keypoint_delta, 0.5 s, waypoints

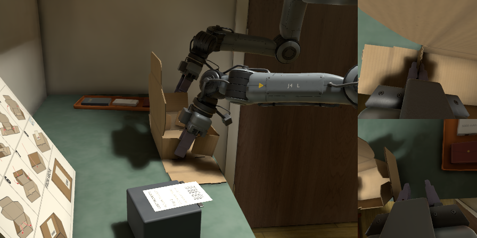R 8 350 1274, -43 88 -20, -18 14 97, 40. L 13 413 916, -44 90 -7, -19 -1 98, 7. Base. Camera 1242, 1 33 94, 100 -2 0

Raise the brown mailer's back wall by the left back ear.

R433497495492492493492496493 L500500499500500497498500506 B500500500
